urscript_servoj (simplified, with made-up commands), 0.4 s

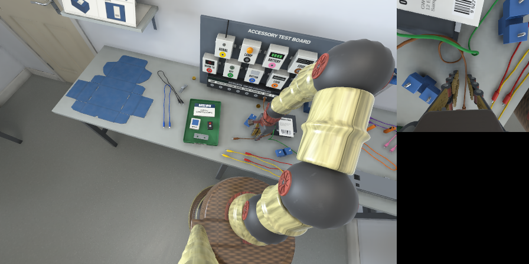R joints 16 12 45 103 1 20 66, 451 -117 26, -1 0 -100, -99 -13 1, 22. Torso joints 195. Base. Camera 38 193 914, 43 2 -90, 5 -100 0
servoj([0.2757, 0.2122, 0.7829, 1.8049, 0.0111, 0.3444, 1.1502])
rq_move(213)
set_torso([0.195])
set_base([0.000, 0.000, 0.0000])

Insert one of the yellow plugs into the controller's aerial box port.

servoj([0.2765, 0.1082, 0.7236, 1.8592, 0.0087, 0.4523, 1.1520])
